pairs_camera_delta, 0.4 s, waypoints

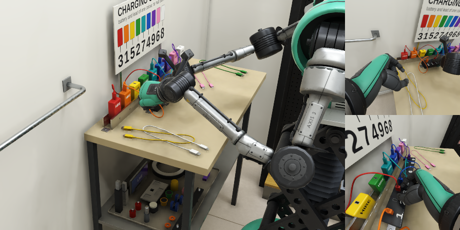R -38 -98 1559, -59 52 62, 44 -45 78, 10, tips 14 29 125, 15 64 125, 7 43 71, -10 41 63, -22 39 57. L -40 -43 1231, 17 36 92, 92 26 -27, 12, tips 15 -27 124, 16 -66 126, 6 -44 74, -10 -40 66, -21 -39 59. Base. Camera 744, 4 -87 -50

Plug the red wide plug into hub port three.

R: position x=+81 y=-73 z=-70 rotation rx=+4.6 ry=-14.8 rz=-7.2 grip=-2 thumb thumb_x=+1 thumb_y=+1 thumb_z=+0 index index_x=+0 index_y=-1 index_z=+0 middle middle_x=-1 middle_y=+0 middle_z=+3 ring ring_x=+0 ring_y=+0 ring_z=+3 little little_x=+0 little_y=+0 little_z=+2 | L: position x=+0 y=+0 z=+1 rotation rx=-0.1 ry=+0.0 rz=+0.0 grip=+1 thumb thumb_x=+0 thumb_y=+0 thumb_z=+0 index index_x=+0 index_y=+0 index_z=+0 middle middle_x=+0 middle_y=+0 middle_z=+0 ring ring_x=+0 ring_y=+0 ring_z=-1 little little_x=+0 little_y=+0 little_z=+0 | base forward=+0 left=+0 turn_left=+0.0
